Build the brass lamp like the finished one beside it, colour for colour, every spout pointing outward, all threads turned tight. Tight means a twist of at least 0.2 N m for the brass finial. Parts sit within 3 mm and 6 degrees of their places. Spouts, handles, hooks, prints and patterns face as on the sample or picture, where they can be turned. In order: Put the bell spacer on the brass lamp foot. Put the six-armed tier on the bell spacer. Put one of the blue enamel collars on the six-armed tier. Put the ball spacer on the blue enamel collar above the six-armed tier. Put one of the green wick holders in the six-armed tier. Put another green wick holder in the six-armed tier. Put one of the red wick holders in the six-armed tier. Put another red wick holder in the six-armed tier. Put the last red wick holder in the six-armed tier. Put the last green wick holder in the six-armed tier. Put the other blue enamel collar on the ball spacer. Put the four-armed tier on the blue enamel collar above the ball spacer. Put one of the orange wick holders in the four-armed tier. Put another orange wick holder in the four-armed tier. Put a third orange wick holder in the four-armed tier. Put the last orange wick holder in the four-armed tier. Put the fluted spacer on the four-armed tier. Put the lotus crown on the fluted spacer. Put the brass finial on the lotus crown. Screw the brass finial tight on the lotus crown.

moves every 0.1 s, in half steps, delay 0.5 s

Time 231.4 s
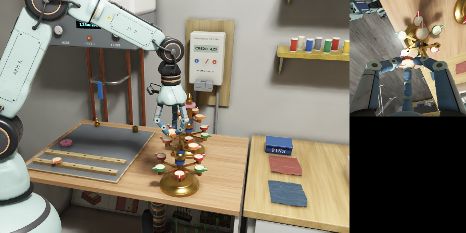C522 R495610488504600497594497535027t500477646i520511646m484509645e415514472

R503550499482500479500m502498499
R500560500487498483500t501512495i490489494m502497498
R500554500t501513494i489487493m504496497
R500540500t501514494i488486493m506495497
R500526500t501513494i489487493m504496498
R500518500t501510496i491489494m501498499
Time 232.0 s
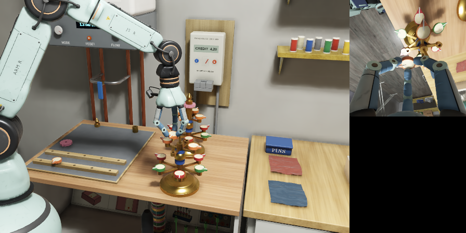C522 R495614488509599492593494535027t500477646i520511646m484509645e414514472

R498514499t501510496
Rt501511496
R500504500t501512495i490489494m502497499
Rt501513495i489488494m504496499
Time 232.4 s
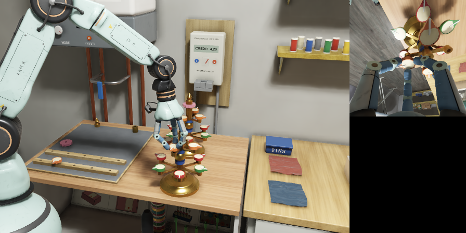C522 R495624487514598488593491536027t500477646i520511646m484509645e416516475

Rt501514494i488487493m506495498
R500500500t501515493i487486492m506495497
R500482500t501514494
R500460500t501513494
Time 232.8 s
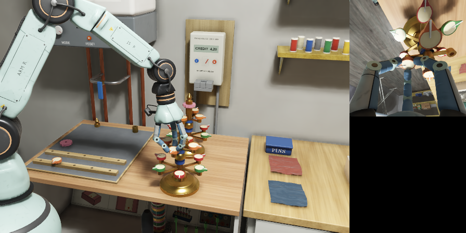C522 R495626487515598488593490536027t500477646i520511645m483509645e417516475

R500442500t501509496i492489495m501498499
R500436500t501509496
R500446500t501511495
R500458500
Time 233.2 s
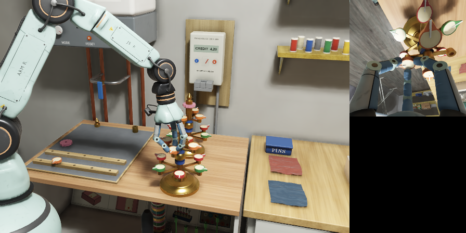C522 R495626487515598488593491536027t500477646i520511645m484509645e417516475

R500478500
Rt501508497i491494496m506496497
Rt501505498i491498497m509494495
Rt501503499i492501498m512493494
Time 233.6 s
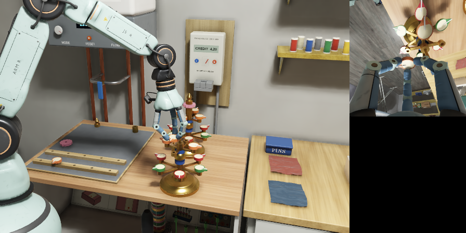C522 R495614488515598489593490536027t500477646i520511645m483509645e412514473

Ri492502498
Rt500502500i492501498m513494494
hold
hold
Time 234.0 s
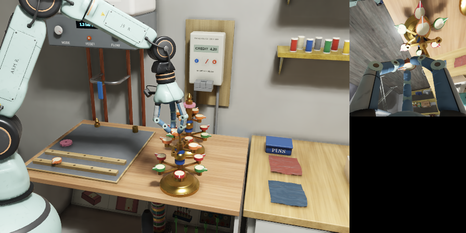C522 R495610487515598489593491536024t500483643i518504644m479511647e410512473

hold
R491522501495494477500
R482546504493488458500
R481556506496488467500t500503499i491500497m514493493
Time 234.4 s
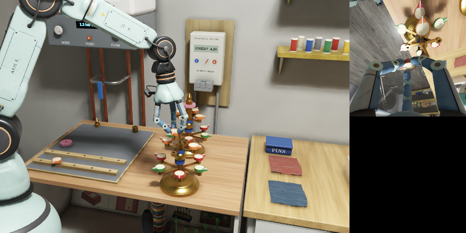C522 R495610488514598489593491536024t500483644i518505644m478511647e410513473

R492556504t500504498i489499496m516492492
R502548501t500505498
R502532501
R497520501t500502499i491500497m514493493
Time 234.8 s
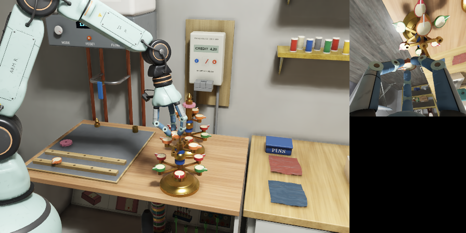C522 R495613487525596486590482539024t500483644i518505644m479511647e408512473

R496514499i492501498m513493494
R498514499500500500500t500502499i491499497m516492493
R500512500t500503498i490498496m518491491
Rt500505498i490497496m520490491
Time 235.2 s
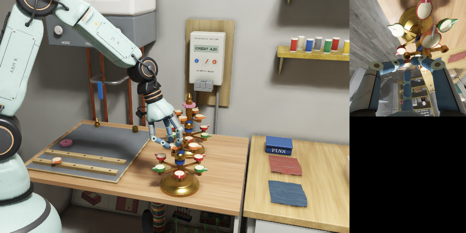C522 R494624488535593487586473543024t500484644i518505644m479511647e407512474

hold
R500506500
R500486500
R499464502t500504498
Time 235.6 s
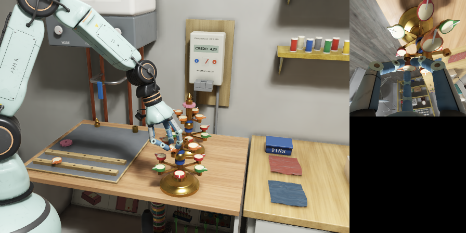C522 R493625488536592487586472543023t500484643i516506643m477512647e408512474

R499444502m520491490
R498438499t500501500i494501499m514493494
R501444498
R503458499i493501498
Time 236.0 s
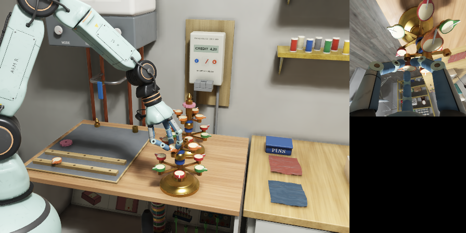C522 R493625488536592486586473543023t500485643i516506643m477511647e407512475

R502476501
hold
hold
hold
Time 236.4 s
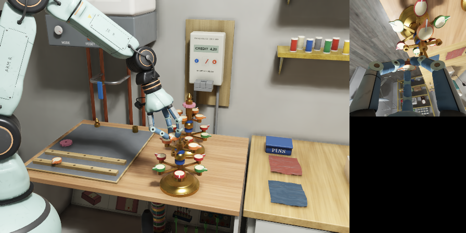C522 R493613488536593487586473543024t500484644i517505644m478512647e402510472

hold
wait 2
R499528504489506501500
R497554508480512502500
R499564508
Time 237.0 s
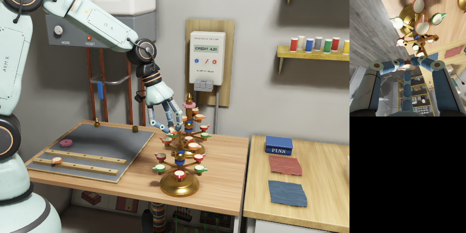C522 R493609488535593487586473543024t500483644i517505644m478511647e400509471

R499560502496502501500
R499544497
R498528499500500500500i492500497m515493493
R499520502
R500514500
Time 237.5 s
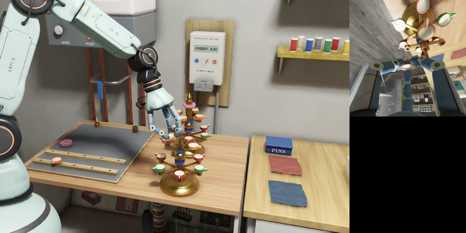C522 R493617489534591477589477540024t500483644i517505644m478511647e404511474

R500508500
hold
hold
hold
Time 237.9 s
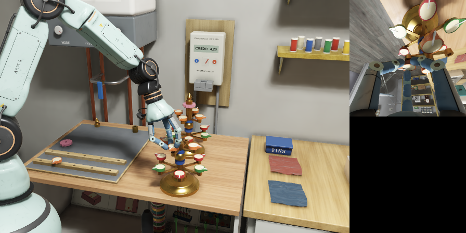C522 R493625489533591476589478540024t500483644i517505644m478511647e409514477

R497500501500506500500
R497500503500512500500
hold
R499500502500504500500
hold
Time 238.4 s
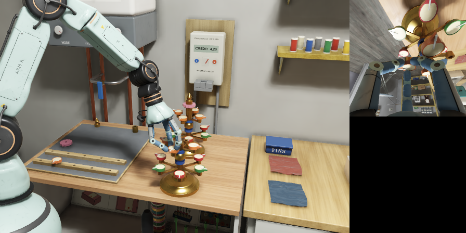C522 R493627489534591476589478540024t500483644i517505644m478511647e410514478

hold
Ri493500497
Rt500499500i497502499m510495495
Rt500492502i504506502m503500498
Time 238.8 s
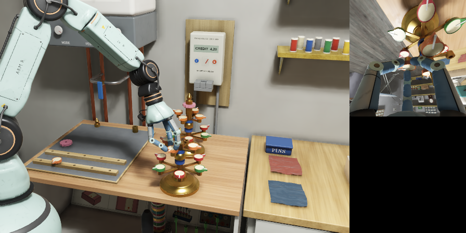C522 R492627489532591474591478535024t500483644i517505644m478511647e411515478

Rt500488502i509509503m497503499
Rt500489502i509509503m496504500
Ri507508502m495504500
Ri505505501m497502500
Ri504504501m499501500
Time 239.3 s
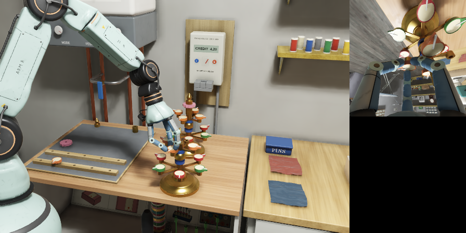C522 R492627489532591474591478535025t500482644i518505644m478511647e411515478

hold
Ri502501500
Ri502500500
Ri501499500
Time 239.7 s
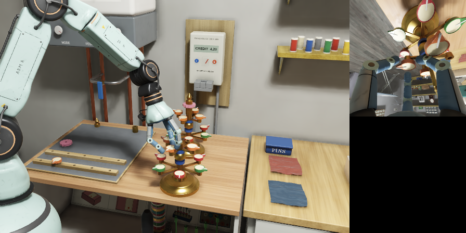C522 R492627489532591474591478535043t500471647i525515647m474515647e411515478

hold
R500500500501500503500i501498500
R503502497514506515500i500498500
R506502496527512528500i500498500
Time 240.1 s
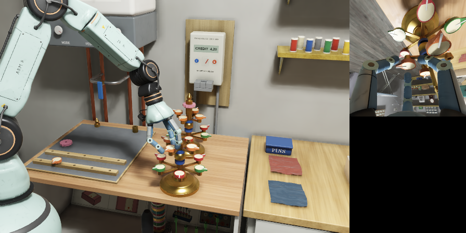C522 R492627489532591474591478535046t500470647i527518647m474515647e411515478

R510502495533516534500
R509502497532516536500i499499500
R506502500521510524500
Ri499500500
hold
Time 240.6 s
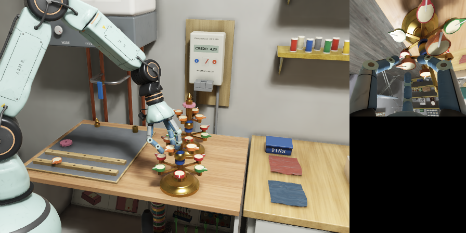C522 R492627489527594478593481532045t500470647i527516647m474515647e412515478

hold
Rt500505500i495498500m504497500
hold
Rt500505500i495497500m504497500
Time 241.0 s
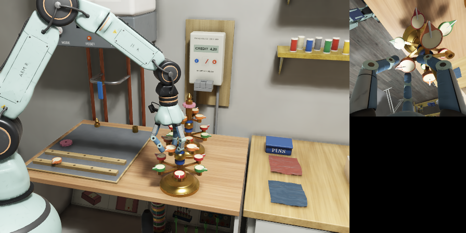C522 R493627489504600497598497520044t500470647i526514647m474515647e420518474

Rt500505500i495497500m504498500
Rt500505500i495497500m504498500
Rt500501500i500499500m502499500
Rt500505497i493496496m506496497
